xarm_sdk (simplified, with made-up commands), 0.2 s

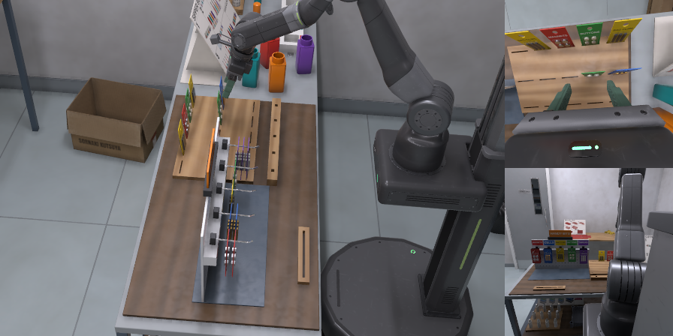R 641 -189 162, 30 1 -96, 1 -100 -1, 68. Base. Camera 491 1485 1375, 3 -73 -68, -100 -7 4
arm.set_servo_cartesian([641.3, -189.4, 162.3, -179.6, -17.2, 0.6])
arm.set_gripper_position(528)
base.move(0.0, 0.0, 0.0)

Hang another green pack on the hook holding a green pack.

arm.set_servo_cartesian([645.3, -199.6, 158.7, -179.9, -17.0, 0.7])
